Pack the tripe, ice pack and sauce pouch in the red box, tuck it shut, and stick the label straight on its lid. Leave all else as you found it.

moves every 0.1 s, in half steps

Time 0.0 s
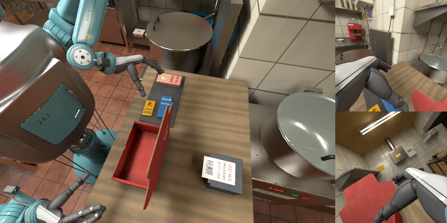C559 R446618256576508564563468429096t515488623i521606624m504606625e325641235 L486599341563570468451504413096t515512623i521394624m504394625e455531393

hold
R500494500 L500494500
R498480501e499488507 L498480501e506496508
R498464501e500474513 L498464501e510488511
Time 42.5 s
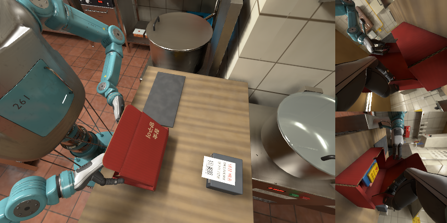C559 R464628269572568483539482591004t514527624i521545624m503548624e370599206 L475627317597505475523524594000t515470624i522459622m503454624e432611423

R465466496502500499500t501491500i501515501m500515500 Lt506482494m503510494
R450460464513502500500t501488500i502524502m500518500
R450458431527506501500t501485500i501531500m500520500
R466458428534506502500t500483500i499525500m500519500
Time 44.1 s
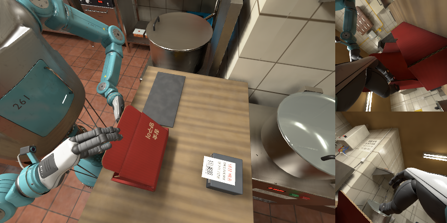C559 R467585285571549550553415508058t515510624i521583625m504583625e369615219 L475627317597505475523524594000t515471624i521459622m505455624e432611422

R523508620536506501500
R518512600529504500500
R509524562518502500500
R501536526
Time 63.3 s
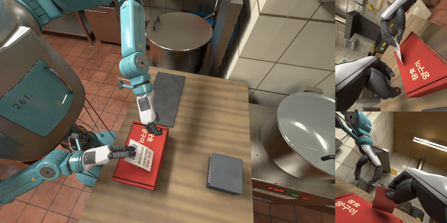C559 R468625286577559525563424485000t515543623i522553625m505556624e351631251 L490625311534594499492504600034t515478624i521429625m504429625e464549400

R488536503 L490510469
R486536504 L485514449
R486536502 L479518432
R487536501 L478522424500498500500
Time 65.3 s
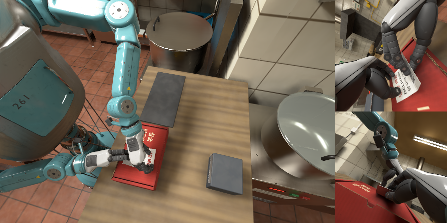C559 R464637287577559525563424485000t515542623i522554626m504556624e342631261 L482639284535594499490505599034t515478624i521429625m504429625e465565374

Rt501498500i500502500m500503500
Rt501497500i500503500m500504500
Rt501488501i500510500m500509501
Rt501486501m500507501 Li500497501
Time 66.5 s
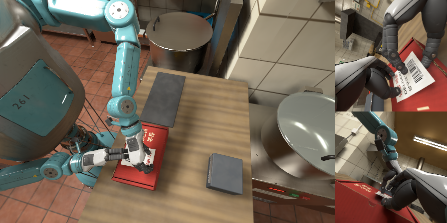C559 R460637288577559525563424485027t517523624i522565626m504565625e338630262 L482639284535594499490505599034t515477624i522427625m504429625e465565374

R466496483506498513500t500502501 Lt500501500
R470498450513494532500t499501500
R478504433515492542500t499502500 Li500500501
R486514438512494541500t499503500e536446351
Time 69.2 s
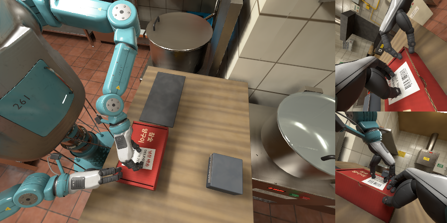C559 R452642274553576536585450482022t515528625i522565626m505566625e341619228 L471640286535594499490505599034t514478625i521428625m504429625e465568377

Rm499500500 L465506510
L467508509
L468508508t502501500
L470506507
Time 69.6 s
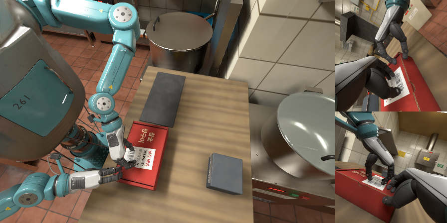C559 R452642274553576536585450482022t515528625i522565626m504566625e341619228 L465640288535594499490505599034t515478624i521428625m504429625e465570378

L481506507
L493506503
hold
Rm500499501 Li500501500
hold
R502496499t500495500i500505500m500504501 L499494503t502507500i501494500m500494500
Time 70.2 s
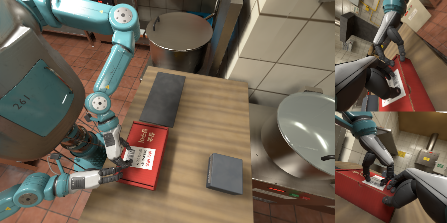C559 R452642274553576536584450482022t515528625i522565626m504566626e341619228 L462640288535594499490505599034t515478624i521429625m504429625e465570378

R502484499t500490500i500511500m500512500 L500474504t502511500i501491500m500492500
R503464492t500487500i500514500m500516499 L507450514t500509500
R504448480m500511499 L512432534t499503500i500496500e507442539
R506448462m500504500 L520436561e504440566
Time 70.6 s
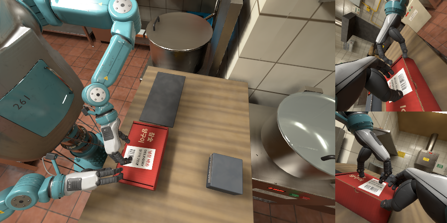C559 R453635272553577536585450482047t515517625i522578626m504580625e343616224 L464631292535594499490504599052t516487624i522420625m504421625e466563382

R510454440 L529452586e498452589
R513462428m500499500 L536468600t499499500i499501500e489462609
R514466427 L536474607e479464616
R513470432 L534474601
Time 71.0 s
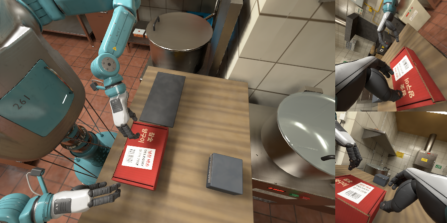C559 R455627258553577537585450482050t515515625i522580626m504579625e345604211 L471622312535594499490505599050t515486624i521421625m504421625e464554404

R510476445 L529478590
R507484457 L524482570
R504490471 L518490549
R503494483 L511494528
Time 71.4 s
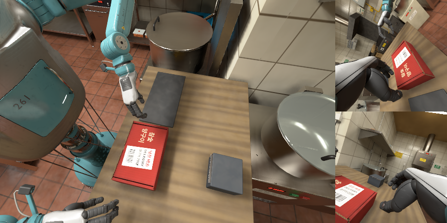C559 R457623249553576537585450482050t515514625i522580626m504579625e345595205 L476618327535594499490505599050t515486624i521421625m504421625e458550420

R503498492
L501498502
R500500500 L500500500
hold
hold
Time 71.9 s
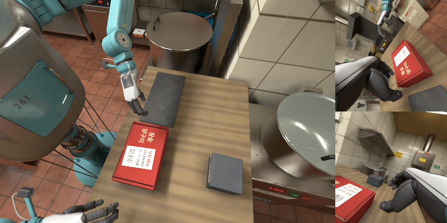C559 R457622248553576536585450482050t515514625i522580626m504579625e345594205 L476618329534594499490504599050t515486624i521421625m504421625e457549421

hold
hold
R498500501
hold
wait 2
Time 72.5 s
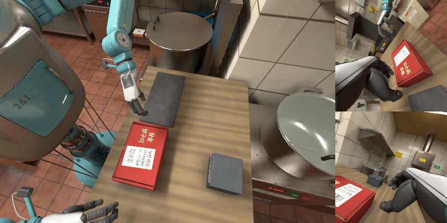C559 R457622248553576536585450482050t515514625i522580626m504579625e345594205 L476618329534594499490504599050t515486624i521421625m504421625e457549421

hold
hold
hold
hold
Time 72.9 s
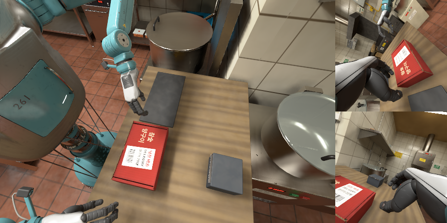C559 R457622248553576536585450482050t515514625i522580626m504579625e345594205 L476618329534594499490504599050t515486624i521421625m504421625e457549421

hold
hold
hold
hold
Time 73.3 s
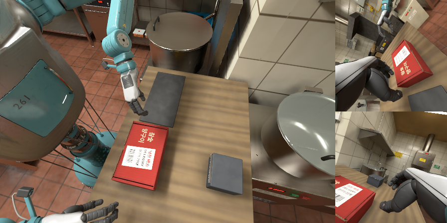C559 R457622248553576536585450482050t515514625i522580626m504579625e345594205 L476618329534594499490504599050t515486624i521421625m504421625e457549421

done
